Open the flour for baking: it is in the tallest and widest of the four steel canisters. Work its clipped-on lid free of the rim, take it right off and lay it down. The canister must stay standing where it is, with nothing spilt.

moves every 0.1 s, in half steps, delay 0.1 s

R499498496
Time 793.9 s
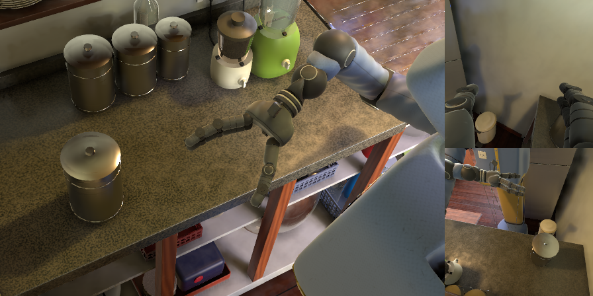C555 R526767422435528430425488565152t500408677i515590678m485590678e638820530

R491502502501500499500
R477508513503500497500
R459516527506502495500
R446520536506504492500
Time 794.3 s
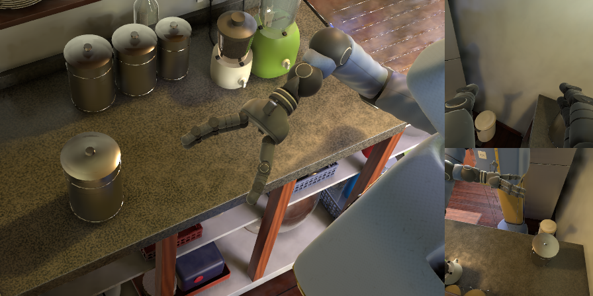C555 R523768424435530430425488565152t500408677i515590678m485590678e637819530

R434524544509504489500
R424528548513504485500
R417530552516506482500
R414530552518508481500
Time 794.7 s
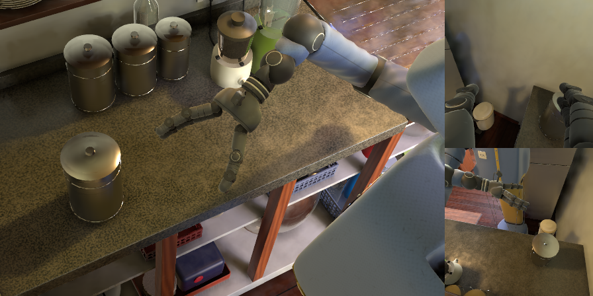C555 R508774434437541434425490566152t500408677i515590678m485590678e631812533

R416530547519508482500
R413530547521508481500
R413532544519508480500
R412534543519508480500
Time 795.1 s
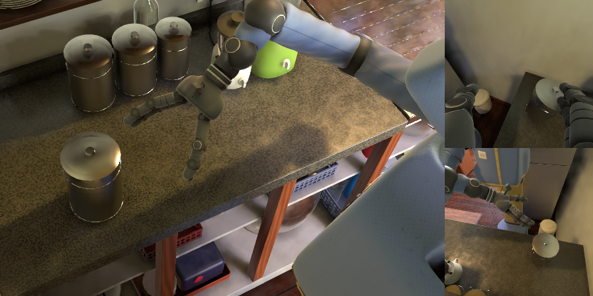C555 R489782446441557443427492568152t500408677i515590678m485590678e617798537

R412534540519506482500e439414510
R411532539516506485500e451382523
R415532537513506488500e462390521
R426528532510506493500e459434500
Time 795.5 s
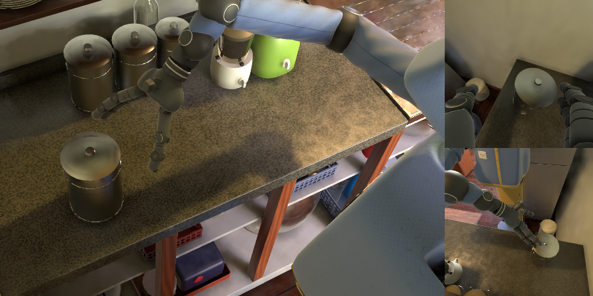C555 R470790455447570452429494570152t500408677i515590678m485590678e603778539

R438524524507504496500
R451518515
R470512506
R487504501
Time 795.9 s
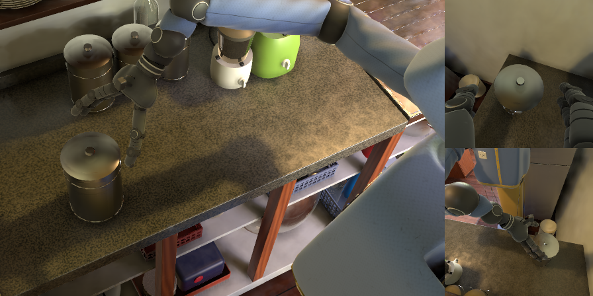C555 R459795460449573455429494570152t500408677i515590678m485590678e595769538

hold
hold
hold
hold
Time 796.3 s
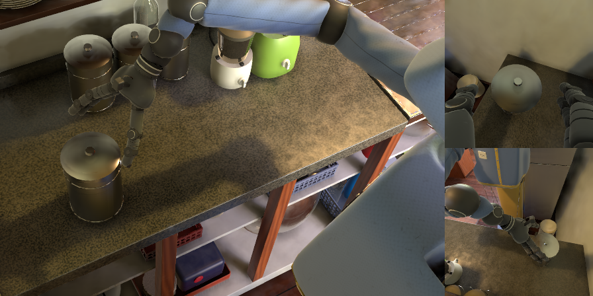C555 R457796461448573456430493571152t500408677i515590678m485590678e595769538

hold
R497498494
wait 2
R497502494
R489514483
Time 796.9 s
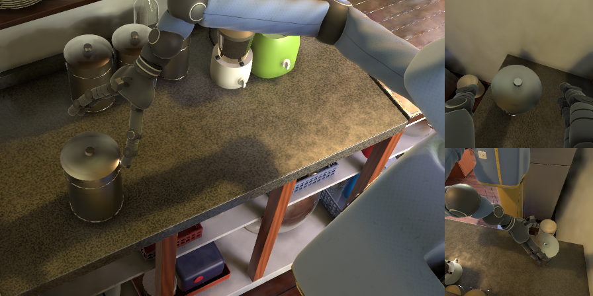C555 R457796460448573456430493571152t500408677i515590678m485590678e594769538

R481528471
R472538463
R470542465
R473538471
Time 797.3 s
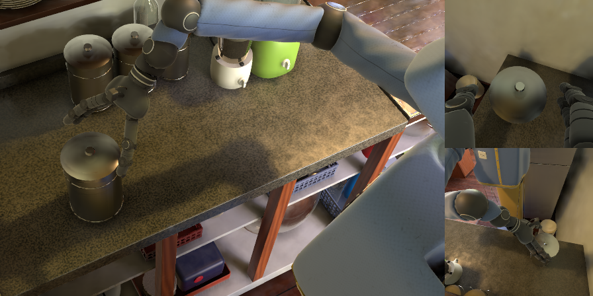C555 R453801456449573456430493571152t500408677i515590678m485590678e591772534

R480528478
R489514488
hold
hold
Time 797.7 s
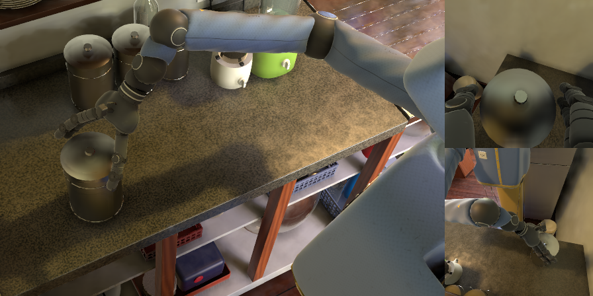C555 R449808452449573456430493571152t500408677i515590678m485590678e587776531

hold
hold
Rt500508500i500492500m500492500
Rt500512500i500488500m500488500
Rt500511500i500489500m500489500
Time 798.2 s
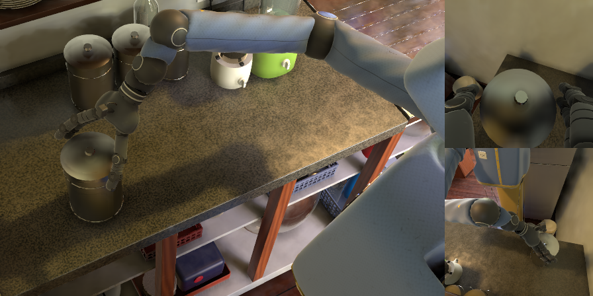C555 R449808451448573456430493571151t500412677i515586679m485586679e587776531

Rt500509499i500490499m500490499
Rt500507500i500489500m500502500
Rt500506500i500490500
Rt500506503i500495502m500489503
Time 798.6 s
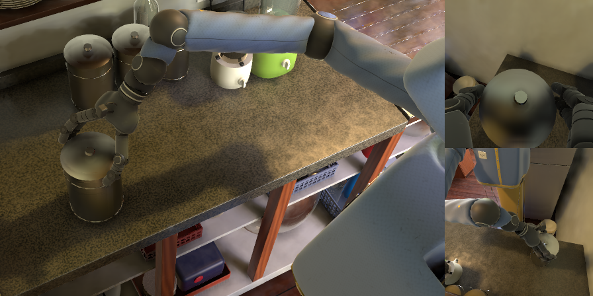C555 R449808451448573456430493571131t500423676i515572678m485581678e587776531

Rt500519504i500488502m500477503
Rt500531504i500480502m500469503
hold
R500500497500502500500t500535500i500483499m500467501
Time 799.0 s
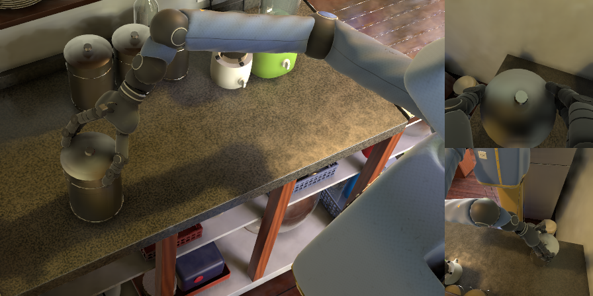C555 R449807451449573455429493571123t500425678i515562680m485578678e587776531

R500498497497502497500m500466501
R499496499
R499494499496502496500i500482500m500464502
R500488497
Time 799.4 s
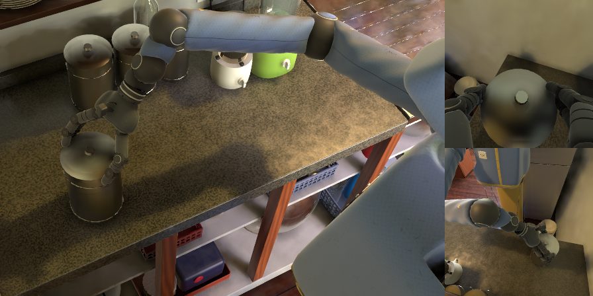C555 R449807451449573455429495571123t500426678i515563679m485579677e587776531

R500482497
R504476499
R508476503500500500500
R515476511503500503500
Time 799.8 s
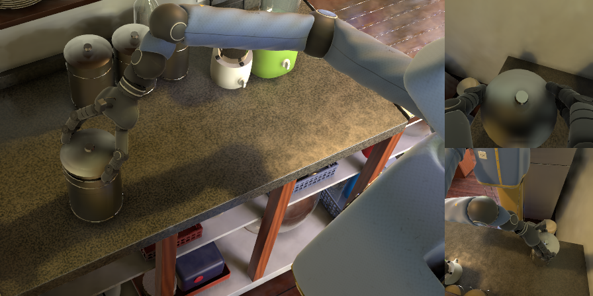C555 R449804452450573454430496571123t500426678i515563679m485579677e587774531

R525478518504500502500
R523482517504500502500
hold
hold
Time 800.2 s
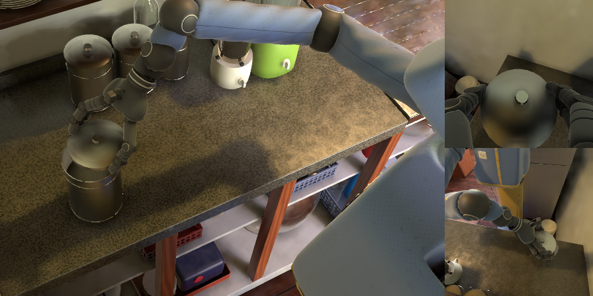C555 R454800455448573456430493571123t500426678i515563679m485579677e590773534

hold
hold
R521496508e522496515
R544496519501502499500
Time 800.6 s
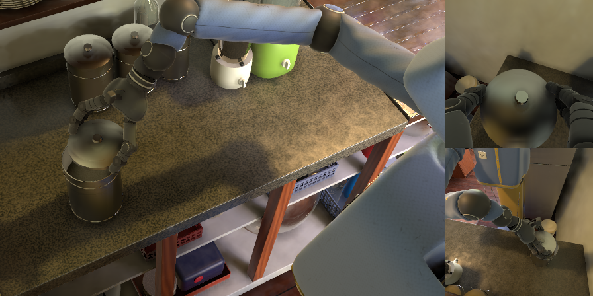C555 R454800455448573456430493571123t500426678i515563679m485579677e591773534

R565494530
R575494534502502496500
R583494540502504496500
R587498542503506494500e583478546
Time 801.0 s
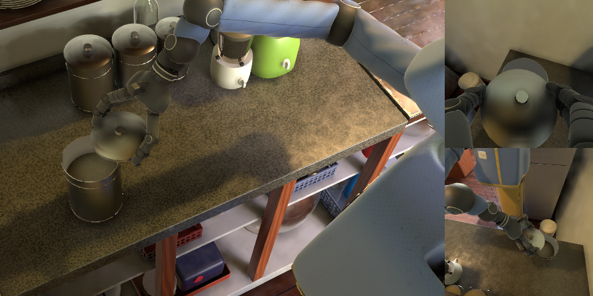C555 R468799463448575458432493573123t500426678i515563679m485579677e601773540

R589508541503506494500e590460551
R588518539505506493500e590476542
R572544531505506493500e575514523
R554566524503506494500e559536508
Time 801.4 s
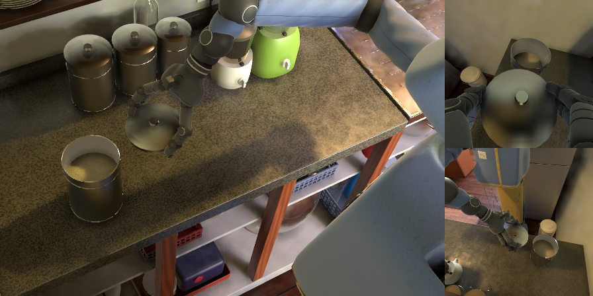C555 R487802472448577463435493576123t500426678i515563679m485579677e620768550

R535588514502504493500t500532500m500463502e545550499
R520594506503504494500e529548493
R510598502503504494500
R506598497504504496500
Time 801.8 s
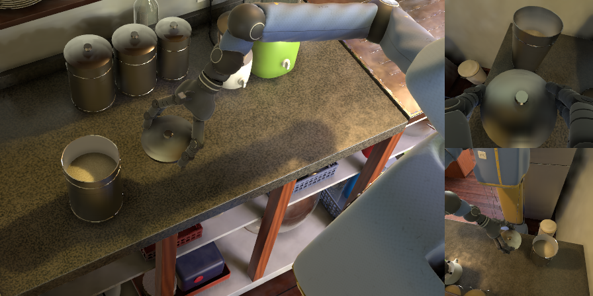C555 R494822475450580466438494578123t500426677i515563679m485579677e629777550

R503596497503504497500
R501596499
R501584499e521568475
R502572496
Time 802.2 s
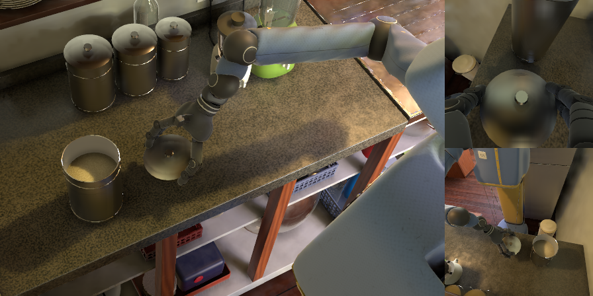C555 R494843476451581468439495579123t500426677i515562679m485579677e633790546

R499554496
R500536497
R500518497
hold
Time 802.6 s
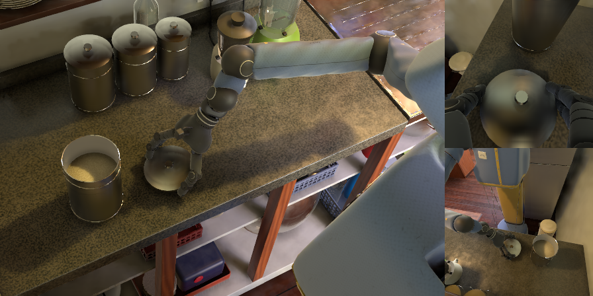C555 R494854476451581468439495579123t500426677i515562679m485579677e635799542

hold
hold
R499498499
hold
R499498499
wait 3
R500500497
R500504497
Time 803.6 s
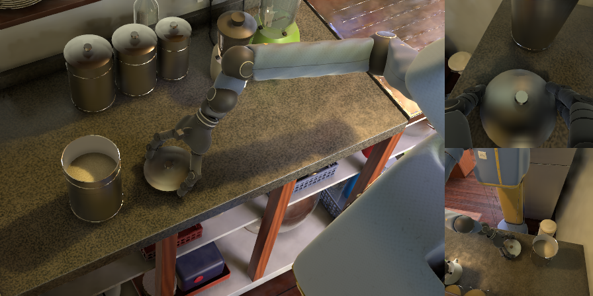C555 R494854476451581468440495580123t500426677i515562679m485579677e636800542

R499508499
R499510499
R500510497
R500510497
